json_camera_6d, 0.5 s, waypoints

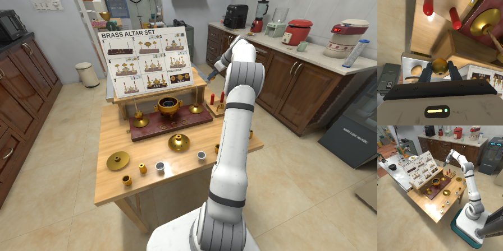R 136 -288 860, -45 35 82, -62 54 -57, 40. Base. Head -23 43. Camera 550, 0 -73 -68
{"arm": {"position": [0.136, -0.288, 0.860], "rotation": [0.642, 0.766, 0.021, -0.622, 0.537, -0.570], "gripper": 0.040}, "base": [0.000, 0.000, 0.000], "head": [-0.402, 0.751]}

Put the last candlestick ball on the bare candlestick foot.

{"arm": {"position": [0.047, -0.232, 0.744], "rotation": [0.747, 0.650, 0.142, -0.418, 0.624, -0.660], "gripper": 0.001}, "base": [0.000, 0.000, 0.000], "head": [-0.402, 0.751]}
